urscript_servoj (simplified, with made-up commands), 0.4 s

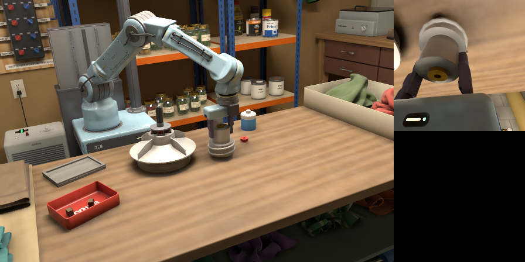R joints -22 49 13 70 -31 72 16, 616 306 85, 0 1 -100, 0 100 1, 57. Torso joints 450. Base. Camera 1591 -224 521, -86 37 -37, 42 91 -6
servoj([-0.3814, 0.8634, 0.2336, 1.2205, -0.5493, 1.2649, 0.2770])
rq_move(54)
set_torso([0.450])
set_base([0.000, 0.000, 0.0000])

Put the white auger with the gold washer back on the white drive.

servoj([-0.3795, 0.7875, 0.2264, 1.1683, -0.5753, 1.4195, 0.1957])
rq_move(92)
